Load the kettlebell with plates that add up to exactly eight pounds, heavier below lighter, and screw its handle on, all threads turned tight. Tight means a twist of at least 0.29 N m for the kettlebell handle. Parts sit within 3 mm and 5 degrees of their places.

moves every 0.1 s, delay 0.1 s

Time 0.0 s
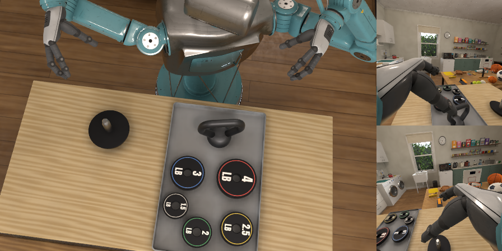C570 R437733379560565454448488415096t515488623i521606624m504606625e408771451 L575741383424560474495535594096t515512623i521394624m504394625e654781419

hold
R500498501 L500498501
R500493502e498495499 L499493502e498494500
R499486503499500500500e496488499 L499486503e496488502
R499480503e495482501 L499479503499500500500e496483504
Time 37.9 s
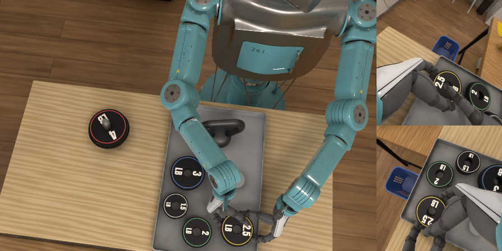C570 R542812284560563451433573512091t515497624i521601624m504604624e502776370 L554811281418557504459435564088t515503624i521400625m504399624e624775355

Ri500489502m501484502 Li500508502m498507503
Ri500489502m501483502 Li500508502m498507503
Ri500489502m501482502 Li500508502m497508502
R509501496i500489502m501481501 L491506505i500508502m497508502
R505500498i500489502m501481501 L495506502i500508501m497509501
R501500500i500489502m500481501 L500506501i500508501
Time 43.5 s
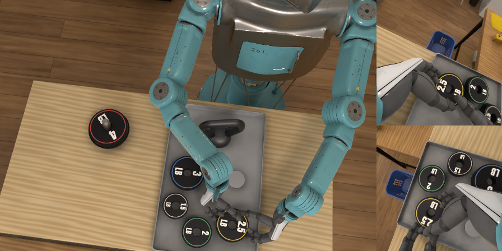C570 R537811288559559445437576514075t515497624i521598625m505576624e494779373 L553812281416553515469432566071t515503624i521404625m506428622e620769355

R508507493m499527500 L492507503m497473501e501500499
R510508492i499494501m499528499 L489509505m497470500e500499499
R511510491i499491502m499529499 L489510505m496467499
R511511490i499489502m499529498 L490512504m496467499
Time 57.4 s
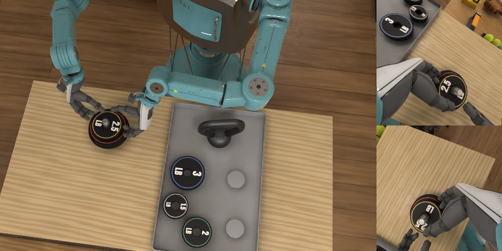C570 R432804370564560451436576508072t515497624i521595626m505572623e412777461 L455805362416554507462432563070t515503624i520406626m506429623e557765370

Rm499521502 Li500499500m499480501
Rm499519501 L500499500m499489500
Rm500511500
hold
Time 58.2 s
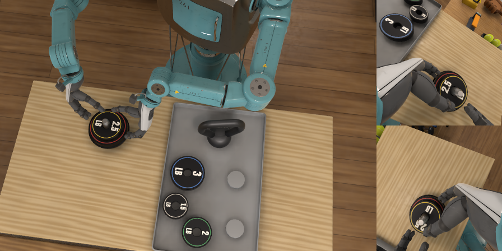C570 R431804370564559451436576509085t515497624i521596626m504597626e412777461 L456805361416553507462432563084t515503624i521403626m504403625e558765370

hold
R497492501500498501500 L502491498497504500500
R495482503499496502500 L506481496494510501500
R493472506499495503500 L513470490491515502500
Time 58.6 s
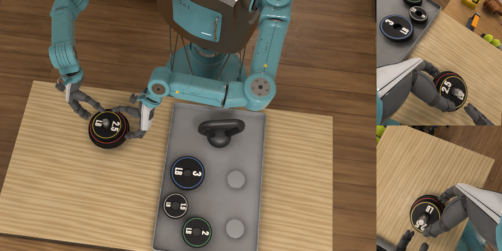C570 R431804370564560452436576508085t515497624i521596626m504597626e412776461 L456805361416553507462432563084t515503624i521403626m504403625e558765370

R492466510498493504500 L520466484488519502500
R492460517498491504500 L529466474486522502500e543485495
R493458524498491504500 L537468466486524503500e549487497
R495457528498491505500 L541470462486524503500
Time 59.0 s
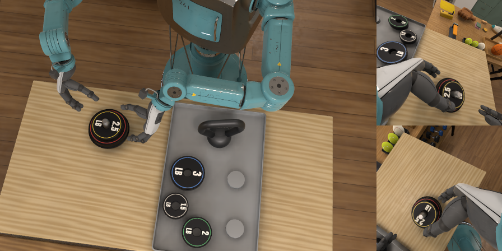C570 R428790375565562457431572499085t515497624i521596626m504597626e409770463 L464791355418554521484444581084t515503624i521403626m504403625e571759367

R496458529498491505500e488479517 L542472461485524503500t500501500i500499500
R496458529498491504500 L542478461485524503500
R495459530498491504500e491477517 L543486460485524503500t500502500i500498500m500498500
R494462533498490505500e490473523 L543501460485524503500
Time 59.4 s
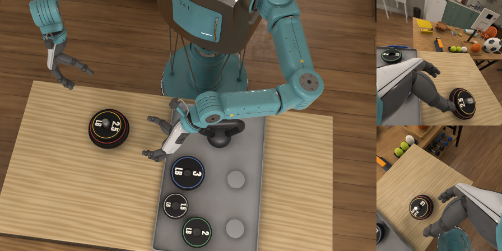C570 R426772387566565463427567488085t515497624i521596626m504597626e404761470 L482779340426557537516462591085t515504624i521403626m504403625e590757369

R493467537498489505500e489475530 L542514462484524503500t500502500i500498500m500497500
R491477542498487506500e489481537 L540527464485524502500t500502500
R490486544497486506500e490492540 L538533466486522502500t500502500i500498500m500497500
R490493542497487506500e492497537 L535533470487520502500t500502500i500498500
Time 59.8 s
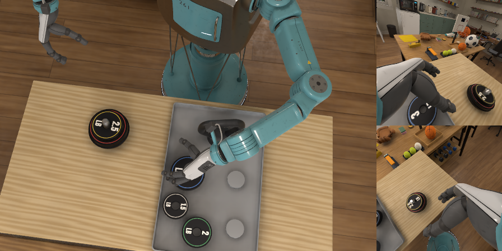C570 R423758403566569471425560474085t515497624i521596626m504597626e399752482 L500784324439563547548482586091t515506624i521400625m504400625e595763370

R491498536498489505500 L532530473488518502500m500498500
R493499527499492504500 L524524478490514501500t500501500
R495500519499494503500 L517517485493510501500
R498500510 L509508493
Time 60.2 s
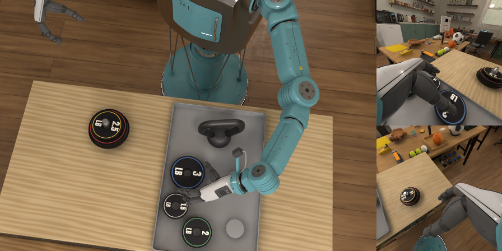C570 R419757418564573478425553460085t515497624i521596626m504597626e396752496 L514796313449569551569497573095t515508624i521398625m504398625e587769369

R499500503 L503503497499502500500
hold
L500500500
R500500500
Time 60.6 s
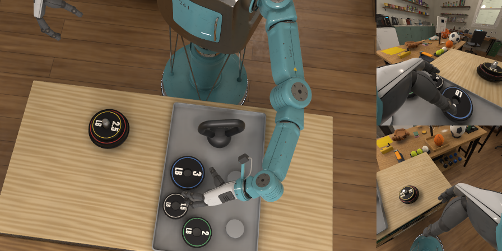C570 R418757421564574480426552458085t515497624i521596626m504597626e396752499 L516799311451570552572500569095t515509624i521398625m504398625e583769368

hold
hold
hold
B501500500
B510500501
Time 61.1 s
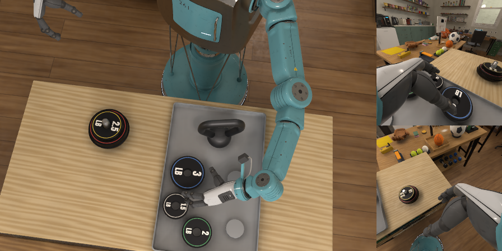C570 R418757421564574480426552458085t515497624i521596626m504597626e396752499 L516799311451570551572500569095t515509624i521398625m504398625e583769368

R500500500500499500500 B525501502
L499502497500500499500 B540501503
B547500503
L499501499 B546500503
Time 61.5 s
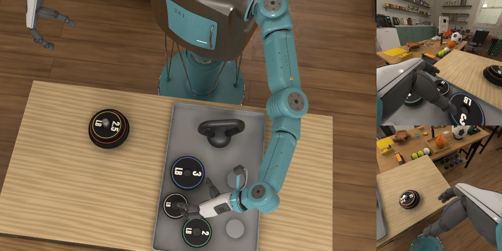C570 R413757409564574480426552457085t515497624i521596626m504597626e392752490 L512799300451571551572500570095t515509624i521398625m504398625e579769360

B536500502
B519500501
hold
hold
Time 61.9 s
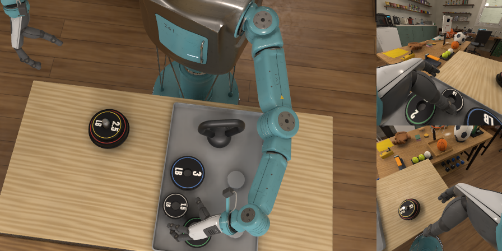C570 R406757396564574481427553456085t515497624i521596626m504597626e384752475 L506799288451571551572499570095t515509624i521398625m504398625e572769347

hold
hold
hold
hold
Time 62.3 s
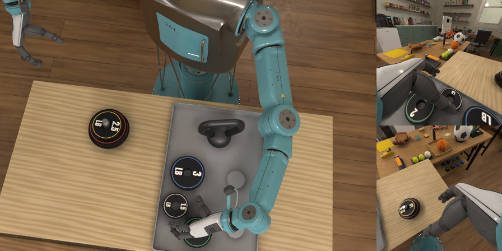C570 R407757398564574481427552456085t515497624i521596626m504597626e384752476 L506799289451571551572499570095t515509624i521398625m504398625e572769348

hold
hold
hold
hold
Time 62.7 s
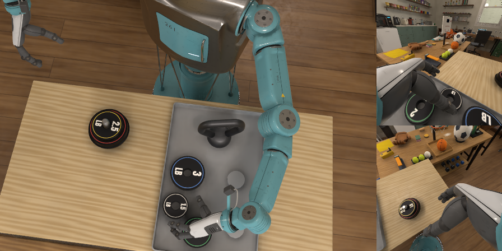C570 R407757398564574481427552456085t515497624i521596626m504597626e384752475 L506799289451571551572499570095t515509624i521398625m504398625e572769347

L497507503
L493516507
L490525510
L488528511
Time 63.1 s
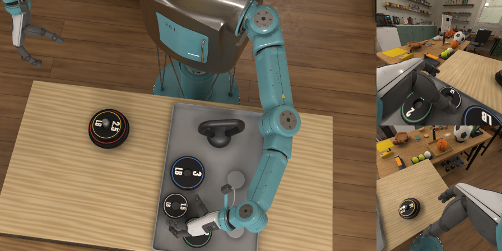C570 R407757398564574481427552456085t515497624i521596626m504597626e384752475 L504803291451571551571499570095t515509624i521398625m504398625e573771348

L489527510500500501500
L491523508t500499500
L494521506i500501500m500501500
L496520505m501500500
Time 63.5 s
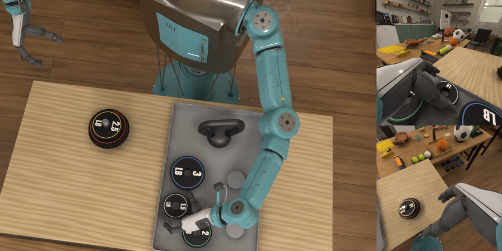C570 R407757398564574481427552456085t515497624i521596626m504597626e384752475 L500814295451571551572500570094t515508624i521398625m504398625e575777350

L497518504m500501500
L497516503
L498510501
hold
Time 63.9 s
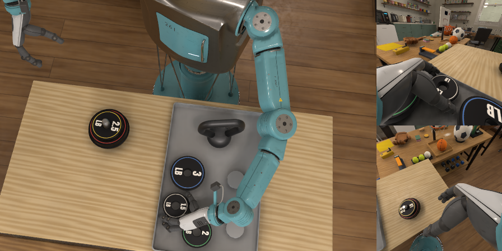C570 R407757398564574481427552456085t515497624i521596626m504597626e384752475 L499821296451571551572500570093t515508624i521399625m504399625e574781351

hold
Lt500496500i500503500m500503500
Lt500491500i500508500m500508500
Lt500487500i500511500m500512500
Lt500491500i500511500m500512500
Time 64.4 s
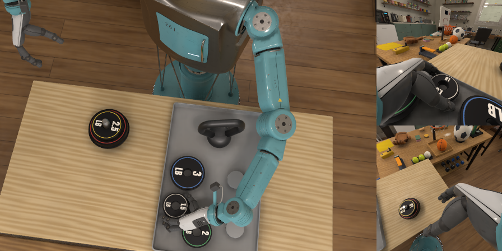C570 R407757398564574481427552456085t515497624i521596626m504597626e384752475 L499821296451571551572500570082t515502624i521405626m504404625e573782351

L500499500t500497501i500499500m500499500
Lt501484501i500507501m500501500
Lt502469499i500516500m500506499
Lt502463497i500522500m500511499
